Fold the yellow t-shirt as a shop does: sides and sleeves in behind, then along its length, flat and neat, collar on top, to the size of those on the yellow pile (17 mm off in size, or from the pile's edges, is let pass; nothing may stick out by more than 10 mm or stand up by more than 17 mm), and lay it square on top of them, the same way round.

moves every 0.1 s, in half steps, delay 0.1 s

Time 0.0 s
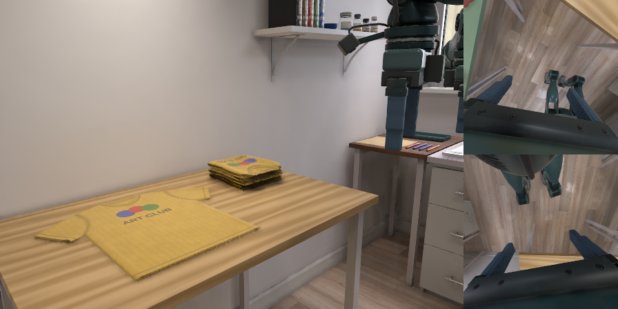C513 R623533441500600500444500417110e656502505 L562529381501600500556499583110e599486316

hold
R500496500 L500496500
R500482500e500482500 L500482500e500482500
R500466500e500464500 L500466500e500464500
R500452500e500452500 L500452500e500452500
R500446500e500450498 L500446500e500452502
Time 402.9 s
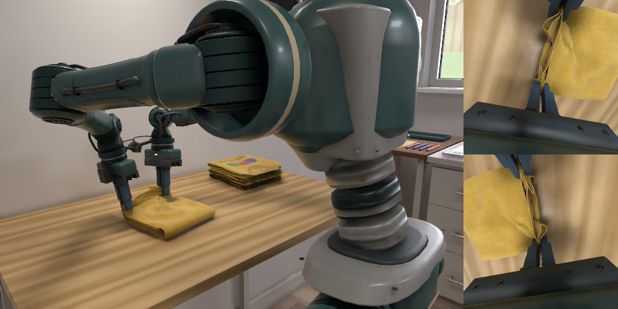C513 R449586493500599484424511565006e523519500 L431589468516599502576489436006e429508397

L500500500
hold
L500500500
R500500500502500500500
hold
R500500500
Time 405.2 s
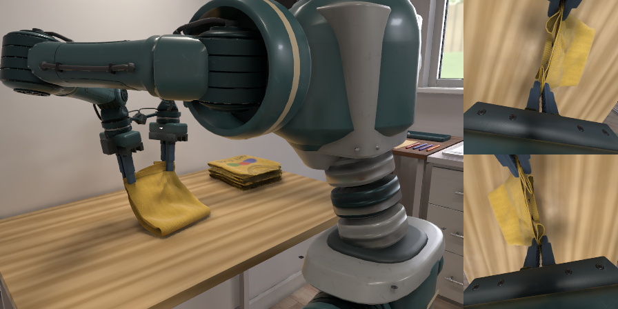C513 R454565489494599488424503565006e531508510 L435567464511599508576497435006e425495386

R514464489503500504500 L512464490503500504500
R510472490 L511470492
R507480495502500502500 L507478493500500502500e501482492
R504490497 Le501488496
L502498500
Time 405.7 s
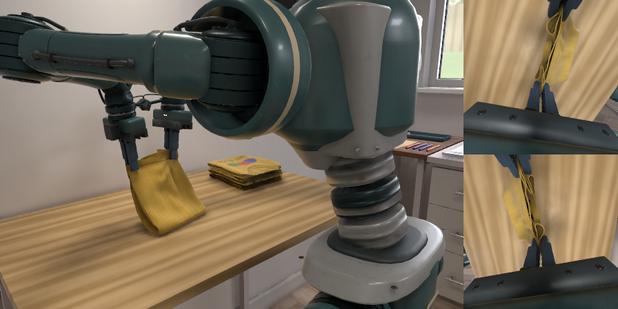C513 R457557486492599491424500565006e534505512 L438560461508599509576500435006e424490383

hold
L500500500
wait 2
R502494498 L502494498
R504488497500500502500 L504488497502500502500
R505478495502500502500 L505478495
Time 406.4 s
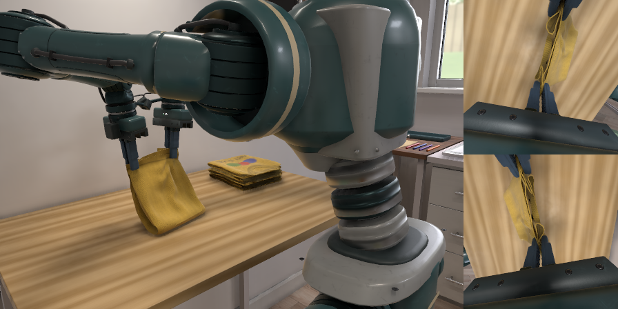C513 R457557486492599491424500565006e534505512 L438559461508599509576500435006e424490382

R507472495503500504500 L507472495503500504500
R507466495503500504500 L507466493503500504500
R508462497503500504500 L507464495505500503500
R505460495505500503500 L505460495505500503500
R503460495 L503460495503500504500
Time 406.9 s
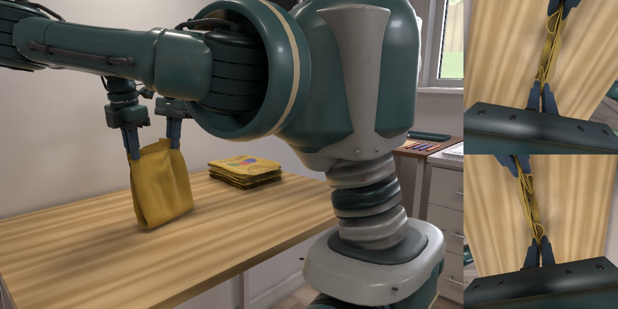C513 R458548485489599493424496565006e535500514 L440551460505599513576504435006e424486379

R502460498503500504500 L502460498503502506500e505472493
R500460500503500506500 L500460500503500506500
R498458502505500505500 L500458500505500505500
R498458502505500505500 L498458502505500505500
R494456503505500505500 L494456503505500505500
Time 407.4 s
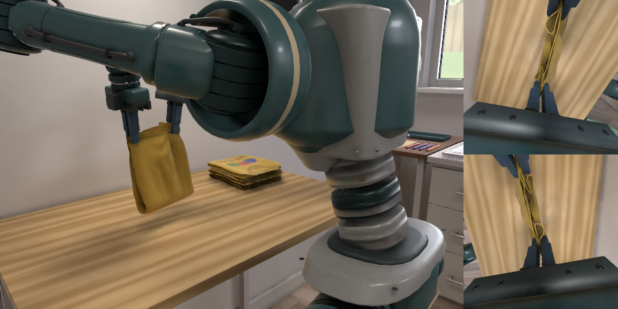C513 R459538484485599497424491565006e536495514 L440540460501599516575510435006e425480377

R495456507505500507500 L495456505505500505500
R493460507505500507500 L493458505505500505500
R493464507505500505500 L493464505503500506500
R493472505505500503500 L493472505503500506500
R494480503 L497482505
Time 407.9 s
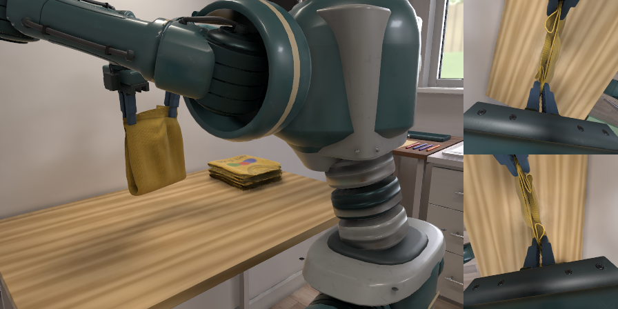C513 R457527486480598501425484564006e536490513 L438530461496598520575516436006e426476376

R496490503502500502500 L498490502
hold
hold
hold
hold
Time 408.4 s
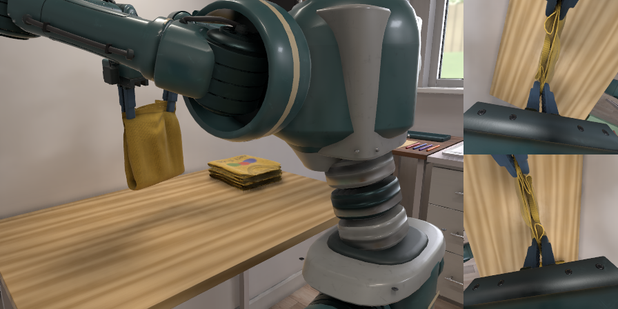C513 R457525486479598502425483564006e536489513 L438528461496598520575517436006e427476376

hold
B500499498
B500494493
B501487484
B501480475
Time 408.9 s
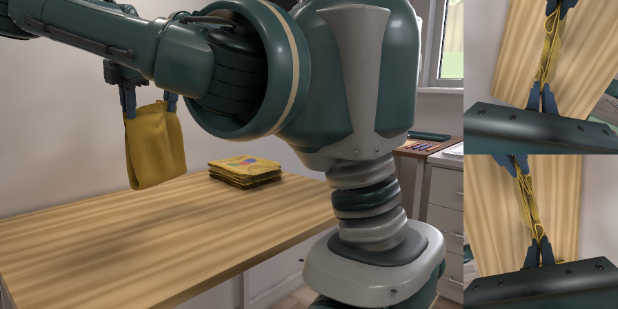C513 R458525488479598502426483565006e540489515 L440528463496598521574517435006e428476380

B501474467
B501469461
B501466457
B501465455
B501465455
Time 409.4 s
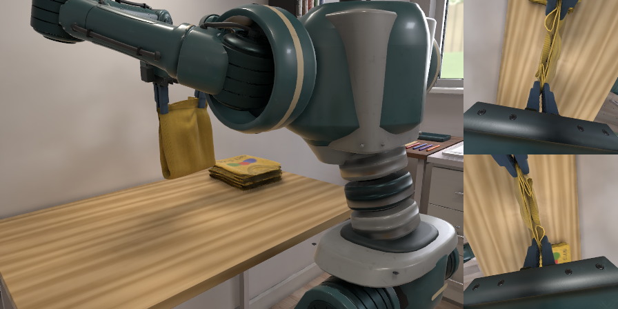C513 R481526510480598505435483574006e567489526 L460528488499598521565517426006e437476409

B501467458
B500470462
B500475468
B501481475
B501488484
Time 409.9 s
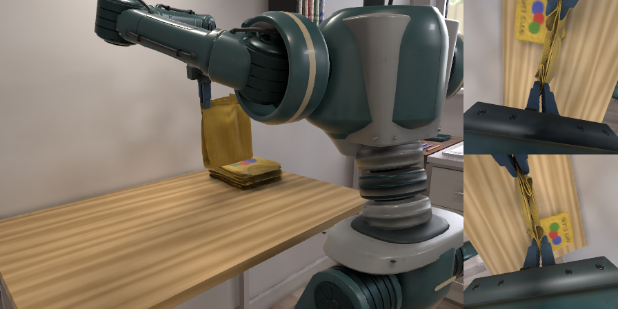C513 R509525530480598508446483582006e594489533 L484528511501598521554517417006e450476434

hold
hold
hold
B500499499
hold
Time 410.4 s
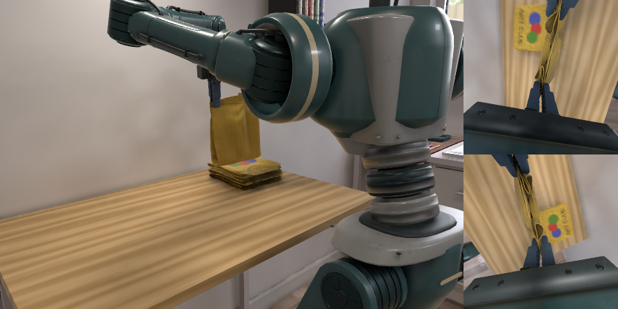C513 R512525532481598508447483583006e596489534 L487528513502598521552517417006e451476436

R501500506500500502500 L501500506
R496500513 L498500511502498502500
R493500520502498502500 L495500517
R493500526505498503500 L495500525503498504500
R492500534507498505500 L496500531505498505500
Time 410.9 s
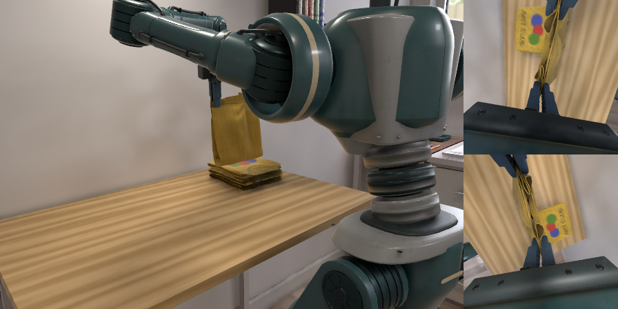C513 R512525535480597509447481583006e596489534 L487528517501598522553518417006e452476439

R491500540507498505500 L495500538507496505500
R490500545507496505500 L491500540507496505500
R488500545507496505500 L492500542507496505500
R488500547507496505500 L492500544507496505500
R488500547507496505500 L492500544507496505500
